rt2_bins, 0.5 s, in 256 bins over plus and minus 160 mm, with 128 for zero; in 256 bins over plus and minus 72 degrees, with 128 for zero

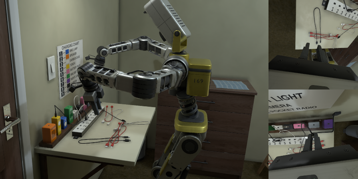R 592 -220 187, 29 5 -96, 16 -99 -1, 9. L 374 316 213, -10 -34 -93, 1 -94 34, 27. Base. Camera -22 1434 672, 19 -94 -29, -98 -21 3

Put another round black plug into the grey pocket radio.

0 158 128 108 128 129 115 255 128 128 128 128 128 128 193 128 128 128
